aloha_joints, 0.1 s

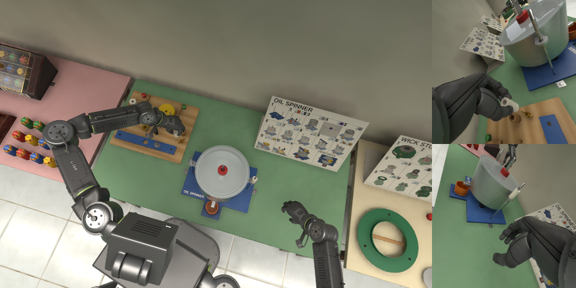R joints 79 87 -89 112 112 -53 -46, 424 -329 969, 0 0 -100, 49 87 0, 28, tips 13 19 104, 18 60 106, 3 60 105, -11 60 102, -23 62 92. L joints 101 69 -113 108 105 -42 -26, 494 249 970, 1 1 -100, -56 83 0, 12, tips 12 -26 104, 20 -49 106, 5 -52 105, -8 -33 49, -18 -33 44. Torso joints 738. Base. Camera 159 -106 2055, 33 15 -93, 50 -86 3
[1.766, 1.202, -1.971, 1.879, 1.833, -0.737, -0.456, 0.14, 0.012, -0.026, 0.104, 0.020, -0.049, 0.106, 0.005, -0.052, 0.105, -0.008, -0.033, 0.049, -0.018, -0.033, 0.044, 1.380, 1.526, -1.545, 1.960, 1.954, -0.921, -0.802, 0.35, 0.013, 0.019, 0.104, 0.018, 0.060, 0.106, 0.003, 0.060, 0.105, -0.011, 0.060, 0.102, -0.023, 0.062, 0.092, 0.738, 0.000, 0.000, 0.000]

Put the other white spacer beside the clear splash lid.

[1.919, 1.190, -1.982, 2.058, 1.752, -0.800, -0.193, 0.00, 0.014, -0.039, 0.100, 0.019, -0.041, 0.103, 0.004, -0.046, 0.103, -0.008, -0.033, 0.049, -0.017, -0.034, 0.043, 1.382, 1.526, -1.544, 1.961, 1.954, -0.923, -0.800, 0.35, 0.013, 0.019, 0.104, 0.018, 0.060, 0.106, 0.003, 0.060, 0.105, -0.011, 0.059, 0.102, -0.024, 0.063, 0.092, 0.738, 0.000, 0.000, 0.000]
